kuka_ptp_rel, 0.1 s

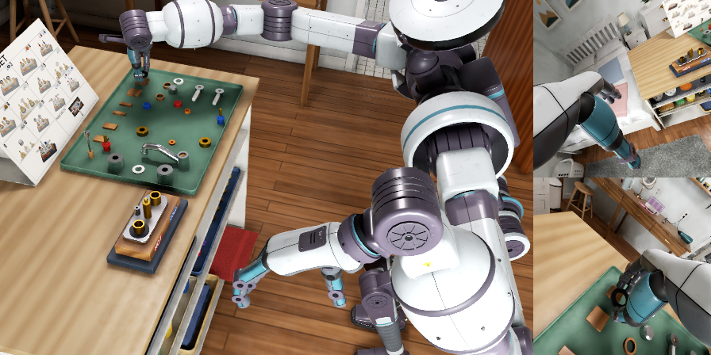R joints 115 32 -77 60 45 -106 107, 948 -375 901, 0 1 -100, 8 -100 -1, 37, tips 22 29 153, 34 87 154, 8 85 154. L joints 15 78 72 104 87 -108 3, 451 679 1229, 1 0 -100, -100 0 -1, 119, tips 21 14 152, 30 -130 154, 6 -130 154. Torso joints 351. Camera 505 1171 1927, 0 -73 -68, -100 -6 6

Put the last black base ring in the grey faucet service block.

R: PTP_REL {A1 0.65, A2 0.48, A3 -0.99, A4 3.74, A5 1.03, A6 -0.21, A7 0.12}
R: GRIP(22.0)
